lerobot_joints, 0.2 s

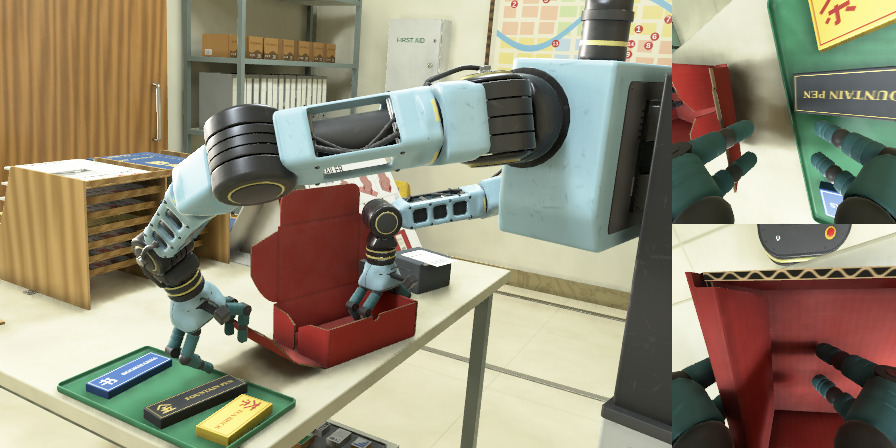R joints 51 18 -78 76 52 -83 -30, 464 -72 10, 0 -7 -100, 4 100 -7, 60, tips 19 -38 120, 19 38 120, -19 38 121, -19 -38 120. L joints 77 58 -111 73 125 -55 -95, 481 308 52, -2 -46 -89, 3 89 -46, 56, tips 19 36 119, 19 -36 118, -19 -36 118, -19 36 118. Torso joints 774. Base. Camera -336 911 516, 67 -70 -23, -72 -70 5
{"right_j1.pos": 51.1, "right_j2.pos": 18.2, "right_j3.pos": -78.0, "right_j4.pos": 76.2, "right_j5.pos": 52.3, "right_j6.pos": -83.3, "right_j7.pos": -30.0, "right_grip.pos": 53, "right_thumb_x.pos": 18.6, "right_thumb_y.pos": -38.1, "right_thumb_z.pos": 120.2, "right_index_x.pos": 18.6, "right_index_y.pos": 37.7, "right_index_z.pos": 120.4, "right_middle_x.pos": -18.6, "right_middle_y.pos": 37.6, "right_middle_z.pos": 120.6, "right_ring_x.pos": -18.6, "right_ring_y.pos": -38.0, "right_ring_z.pos": 120.3, "left_j1.pos": 76.8, "left_j2.pos": 57.6, "left_j3.pos": -111.3, "left_j4.pos": 73.4, "left_j5.pos": 125.4, "left_j6.pos": -54.6, "left_j7.pos": -94.7, "left_grip.pos": 50, "left_thumb_x.pos": 18.5, "left_thumb_y.pos": 36.2, "left_thumb_z.pos": 118.8, "left_index_x.pos": 18.6, "left_index_y.pos": -35.8, "left_index_z.pos": 118.1, "left_middle_x.pos": -18.6, "left_middle_y.pos": -35.8, "left_middle_z.pos": 118.3, "left_ring_x.pos": -18.6, "left_ring_y.pos": 36.1, "left_ring_z.pos": 118.3, "t1.pos": 773.8, "forward.pos": 0.0, "left.pos": 0.0, "turn_left.pos": 0.0}

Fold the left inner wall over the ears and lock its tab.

{"right_j1.pos": 51.0, "right_j2.pos": 16.9, "right_j3.pos": -78.8, "right_j4.pos": 74.3, "right_j5.pos": 51.6, "right_j6.pos": -83.3, "right_j7.pos": -29.8, "right_grip.pos": 58, "right_thumb_x.pos": 18.6, "right_thumb_y.pos": -37.9, "right_thumb_z.pos": 120.2, "right_index_x.pos": 18.6, "right_index_y.pos": 42.4, "right_index_z.pos": 122.3, "right_middle_x.pos": -18.6, "right_middle_y.pos": 44.6, "right_middle_z.pos": 121.6, "right_ring_x.pos": -18.6, "right_ring_y.pos": -37.9, "right_ring_z.pos": 120.4, "left_j1.pos": 75.2, "left_j2.pos": 56.1, "left_j3.pos": -110.2, "left_j4.pos": 73.5, "left_j5.pos": 126.6, "left_j6.pos": -53.5, "left_j7.pos": -94.6, "left_grip.pos": 50, "left_thumb_x.pos": 18.5, "left_thumb_y.pos": 36.4, "left_thumb_z.pos": 119.1, "left_index_x.pos": 18.6, "left_index_y.pos": -36.3, "left_index_z.pos": 118.3, "left_middle_x.pos": -18.6, "left_middle_y.pos": -36.3, "left_middle_z.pos": 118.5, "left_ring_x.pos": -18.6, "left_ring_y.pos": 36.7, "left_ring_z.pos": 119.5, "t1.pos": 773.3, "forward.pos": -0.1, "left.pos": 0.2, "turn_left.pos": 0.0}
